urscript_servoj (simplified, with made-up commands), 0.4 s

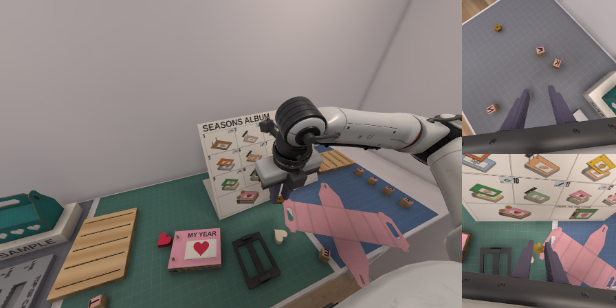R joints 91 64 -78 135 -93 107 79, 354 -286 908, 16 -20 -97, -19 -97 17, 24. L joints 124 77 -124 102 -105 82 80, 472 521 893, 23 30 -93, 82 -57 2, 42. Torso joints 278. Base. Head -26 36. Camera 149 -39 1263, 73 -35 -58, -43 -90 0
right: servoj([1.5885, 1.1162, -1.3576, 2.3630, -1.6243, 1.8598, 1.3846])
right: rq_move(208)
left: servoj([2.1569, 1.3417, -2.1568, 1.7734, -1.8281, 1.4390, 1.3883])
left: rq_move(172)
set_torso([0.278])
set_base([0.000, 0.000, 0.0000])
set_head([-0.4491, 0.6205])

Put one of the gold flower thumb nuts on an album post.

right: servoj([1.6639, 0.7913, -1.4304, 2.3166, -1.6294, 1.7517, 1.3986])
right: rq_move(220)
left: servoj([2.1434, 1.3930, -2.1487, 1.5113, -1.8858, 1.3053, 1.0683])
set_torso([0.274])
set_base([0.000, 0.000, -0.0001])
